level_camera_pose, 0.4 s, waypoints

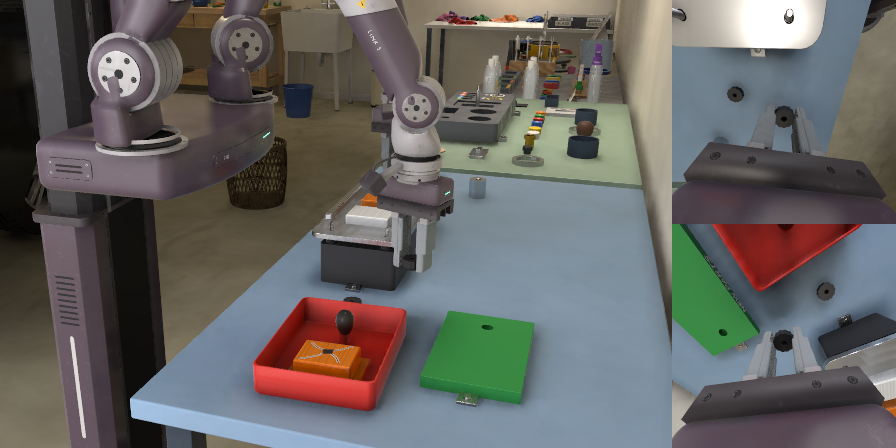R 111 402 993, 0 100 1, -82 -1 58, 26. L 126 405 1504, 0 100 0, -88 0 47, 26. Base. Camera 491, 0 33 94, 100 0 0
R528601498500600501418499558026 L531601626500600500412500547026 B500500500

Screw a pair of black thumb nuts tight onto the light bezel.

R526587505499600500403500475000 L529587620500600500405500470000
